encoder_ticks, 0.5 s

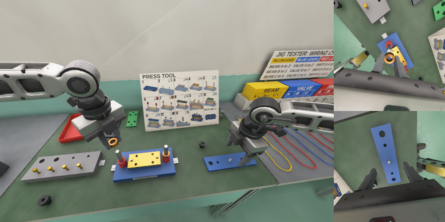R joints 93 74 -107 125 -97 78 -41, 341 -297 74, 0 0 -100, -100 -3 0, 74. L joints 108 43 -102 120 101 -83 -59, 365 139 174, 0 0 -100, 72 -70 0, 27. Torso joints 341. Base. Camera 125 -9 476, 78 -8 -62, -10 -99 0
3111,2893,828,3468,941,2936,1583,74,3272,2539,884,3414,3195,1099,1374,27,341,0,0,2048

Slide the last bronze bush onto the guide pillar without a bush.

3110,2893,827,3467,940,2934,1583,74,3227,2532,831,3421,3125,1157,1388,0,342,0,0,2048
